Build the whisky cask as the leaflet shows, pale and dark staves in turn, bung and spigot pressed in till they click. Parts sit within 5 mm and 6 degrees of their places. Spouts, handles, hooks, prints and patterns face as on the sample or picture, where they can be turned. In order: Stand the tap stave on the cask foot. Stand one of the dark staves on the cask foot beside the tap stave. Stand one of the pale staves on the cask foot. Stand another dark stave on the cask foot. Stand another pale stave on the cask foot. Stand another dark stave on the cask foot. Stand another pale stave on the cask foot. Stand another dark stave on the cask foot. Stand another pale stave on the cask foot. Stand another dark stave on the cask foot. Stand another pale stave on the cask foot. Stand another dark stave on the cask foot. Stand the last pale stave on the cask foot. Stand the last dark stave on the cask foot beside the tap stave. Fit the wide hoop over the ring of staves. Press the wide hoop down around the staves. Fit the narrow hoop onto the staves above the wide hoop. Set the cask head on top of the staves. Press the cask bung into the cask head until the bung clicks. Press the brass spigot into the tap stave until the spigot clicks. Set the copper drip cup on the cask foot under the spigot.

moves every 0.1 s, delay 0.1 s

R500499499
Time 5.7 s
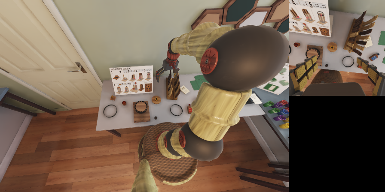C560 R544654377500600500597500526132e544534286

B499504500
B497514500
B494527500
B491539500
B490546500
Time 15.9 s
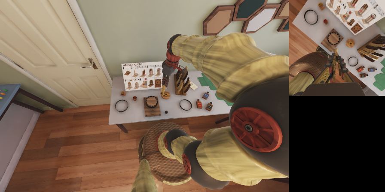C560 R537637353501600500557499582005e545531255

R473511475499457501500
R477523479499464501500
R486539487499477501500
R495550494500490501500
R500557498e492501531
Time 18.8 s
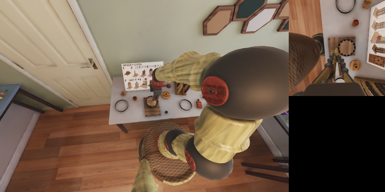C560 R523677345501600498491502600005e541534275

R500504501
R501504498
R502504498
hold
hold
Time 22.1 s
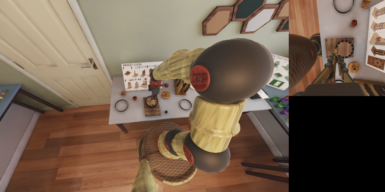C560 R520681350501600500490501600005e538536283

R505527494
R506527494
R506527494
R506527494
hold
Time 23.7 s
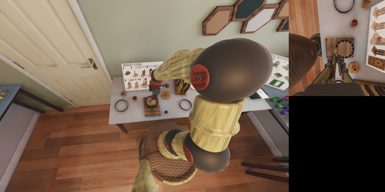C560 R521682350500600499490501599006e538537284

R502527494
hold
hold
hold
hold
R502527494
hold
hold
hold
R502527494
hold
R502528494
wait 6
R503527494
hold
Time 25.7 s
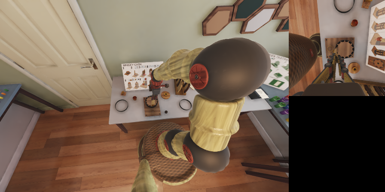C560 R521683351500600499489501599005e538537285

hold
hold
hold
hold
R502527494
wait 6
R502527494
hold
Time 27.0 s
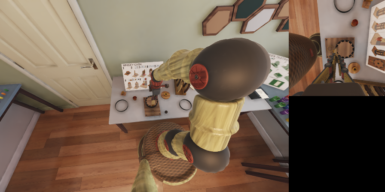C560 R521683350500600499489501599006e538537285

hold
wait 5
R503527494
hold
hold
hold
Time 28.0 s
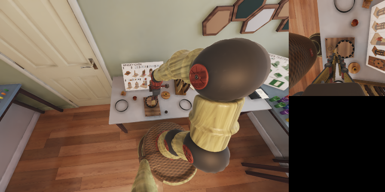C560 R522683350500600500489500599005e538537285

hold
hold
hold
hold
hold
R502527495
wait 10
R503527494
hold
hold
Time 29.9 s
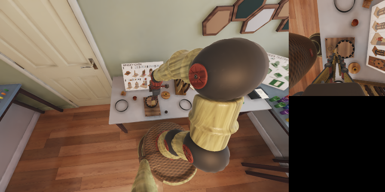C560 R522684350500600500489500599005e538537285

hold
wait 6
R502527495497499499500
hold
hold
hold
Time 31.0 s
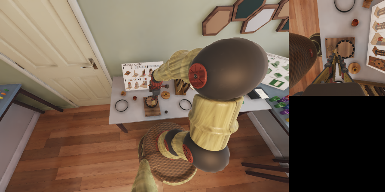C560 R522684350500600499489501599005e538537285

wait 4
R503527494
hold
hold
hold
R502526494
hold
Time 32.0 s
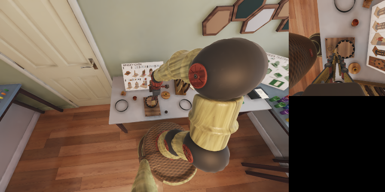C560 R522684350500600500489500599005e538537285

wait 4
R503526494
hold
hold
R502526495497500499500
hold
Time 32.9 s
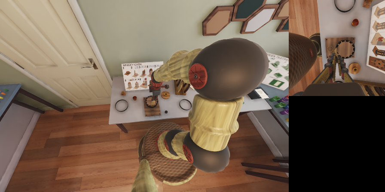C560 R522684350500600500489500599006e538537285

hold
hold
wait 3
R503526495
hold
hold
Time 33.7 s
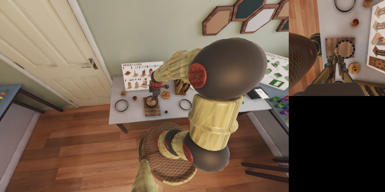C560 R522685350500600499489501599005e538537286

hold
R502526494
R502526494498499499500
hold
R503526494
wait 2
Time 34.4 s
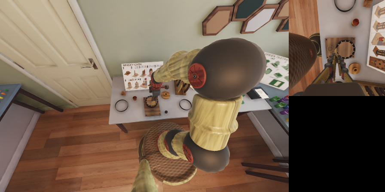C560 R522686349500600500489500599006e538537285

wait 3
R502525495
R502526495
R502527495
hold
hold
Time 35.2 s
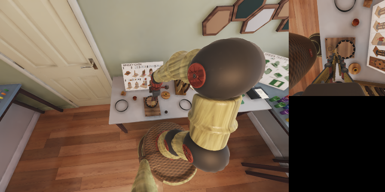C560 R522686350500600500489500599005e538537286

hold
hold
R502528495
hold
R500500502500500500500
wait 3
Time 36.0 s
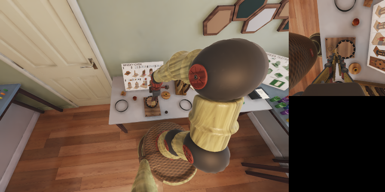C560 R522685348500600499489501599006e539537283

hold
R501504500
R501509500
R501514499499499500500
R501518498
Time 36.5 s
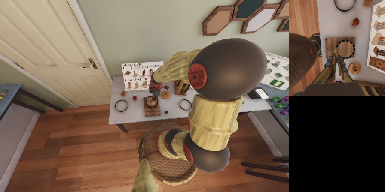C560 R522686349500600499489501599006e538537284

R501521498
R501523497
R501524497
hold
hold
R501516498498500500528
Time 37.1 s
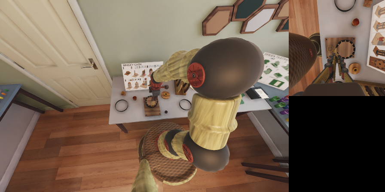C560 R521686350500600500489500599005e538538286

R500508499499501500500
R500504500
R500501500500501500500
hold
hold
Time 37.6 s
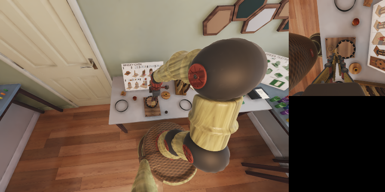C560 R522685348500600499490501599005e538537284

hold
hold
hold
hold
R501500498
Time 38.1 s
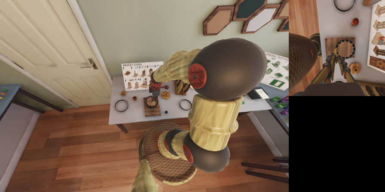C560 R522686348500600499490501600018e538537283

hold
hold
hold
R501490500
R502481500501501501500
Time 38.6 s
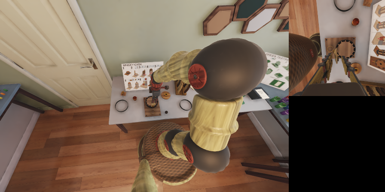C560 R522686348500600499491501600034e539537283

R504476501502505501500
R509478502501511501500
R515486506500521500500
R521495511500531500500
R527500514500539500500
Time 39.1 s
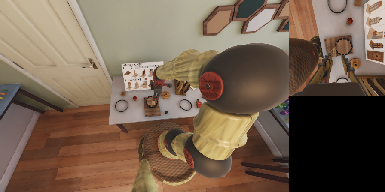C560 R525677350499600501507499600034e541535276

R531499515500544500500
R533499514500547500500
R532498514500547500500
R532499514500547500500
R532499515500547499500
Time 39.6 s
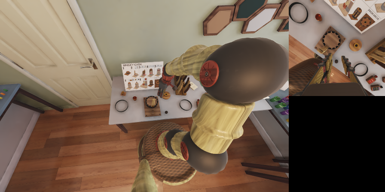C560 R540677357499600500575501566034e544536281

R532499515500547499500
R531499515500547499500
R531499514500547500500
R531500514500547500500
R531499514500547500500
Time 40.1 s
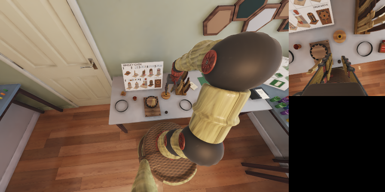C560 R556677365499600500599501487034e548537288

R531499515500547499500
R531499515500547499500
R531499514500547499500
R531498514500547500500
R530498514500547500500
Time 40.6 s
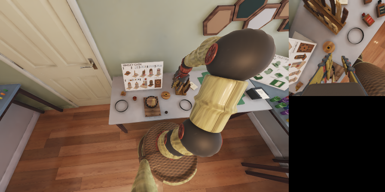C560 R572677373499600500555501417034e553540296

R530499515500547499500
R530499514500547499500
R530499514500547499500
R530498514500547499500
R530499514500547499500
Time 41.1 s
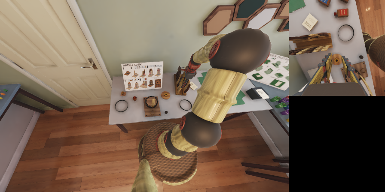C560 R588677381499600500474500403034e560544304

R530499515501547500500
R530502514501547500500
R530505514500547499500
R527511512500543499500
R523516511500538499500
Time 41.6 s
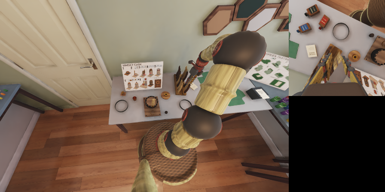C560 R604679390499600500410499456034e568549312

R518517508501531499500
R514514507501523499500
R509508503501515500500
R504504501500508500500
hold
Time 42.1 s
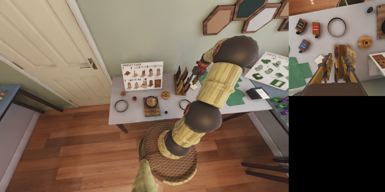C560 R613687394499600500400499505034e574555318

hold
hold
hold
hold
R498498498
hold
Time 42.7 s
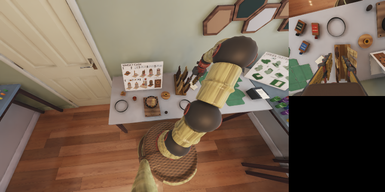C560 R613687395499600500400499507034e575556319

hold
hold
R499505497500501499466
R499511495
R498512495
R499507496
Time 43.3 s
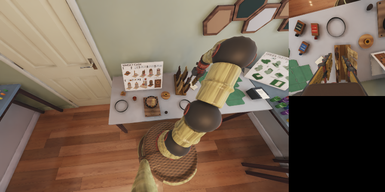C560 R613690394500600500400500508034e575557320

R499502497
R499499498
hold
hold
hold
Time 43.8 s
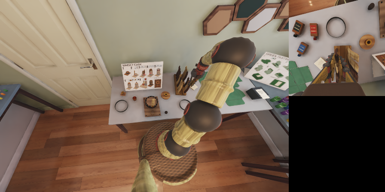C560 R613692393500600500400500508008e575557320

hold
hold
hold
hold
R499489499
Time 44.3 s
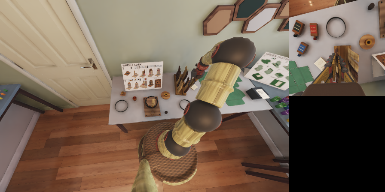C560 R613692393500600500400500508006e575557320

R499478499
R498464498500497500500
R495458495500492500500
R488465492500480500500
R482480488500467500500
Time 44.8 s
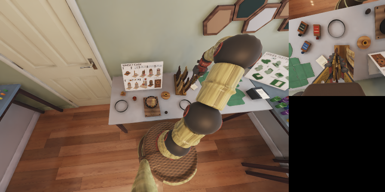C560 R612680392500600500400500503005e572552315

R477493485499458500500
R475497485500454500500
R474499484500453500500
R475499483499453500500
R475499483499452500500
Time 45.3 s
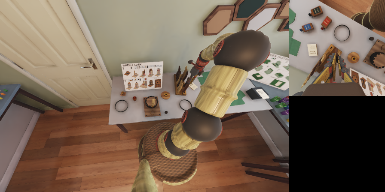C560 R601675386501600501423501436005e565546307

R475498484499452501500
R475498484500453501500
R474499484500453500500
R474499483499452500500
R474499484499452500500
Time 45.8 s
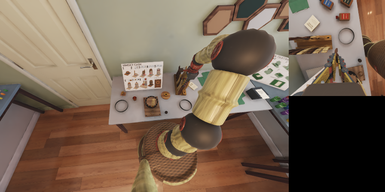C560 R588676378501600501498501400005e559542300

R475499484499452501500
R475499484500453501500
R475498484500453500500
R474499483500452500500
R474499483499452500500
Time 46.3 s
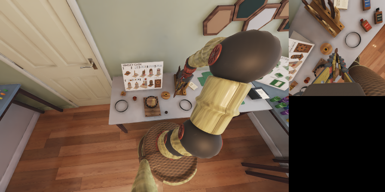C560 R575676370500600501574500433005e553539293

R475499484499453500500
R475499485499453500500
R476499484500452501500
R475499484500452501500
R475498484500453501500
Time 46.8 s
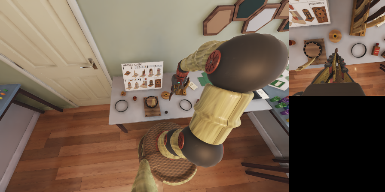C560 R562676363501600500599499513005e549537286

R475499484499453500500
R475500484499452500500
R476499484499452500500
R476499484500453501500
R476499484500453501500
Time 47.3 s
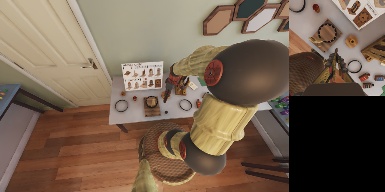C560 R549677355501600500555499583005e545536279

R476499484500453501500
R476499484499453500500
R478499485499456500500
R482499488499464501500
R487499491500473501500
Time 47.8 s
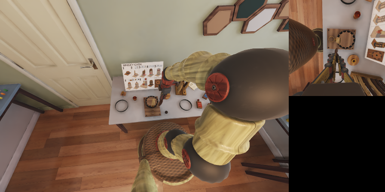C560 R537677347501600500475500597005e543535273

R492499494500483501500
R497499496500491501500
hold
hold
hold
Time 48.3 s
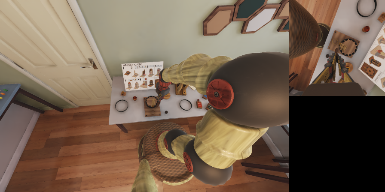C560 R533677345500600500449500586005e543535271

hold
hold
hold
R502499499
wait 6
R495499505500500499500
